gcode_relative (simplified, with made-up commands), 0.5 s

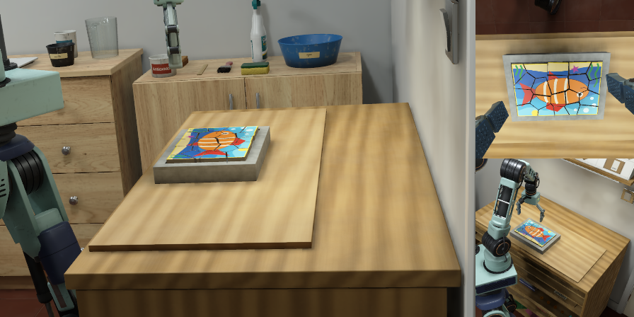R 307 295 229, 0 1 -100, -70 71 1, 138. Base. Camera 1410 -860 491, -61 74 -29, 78 62 -7

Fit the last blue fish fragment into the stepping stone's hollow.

M2
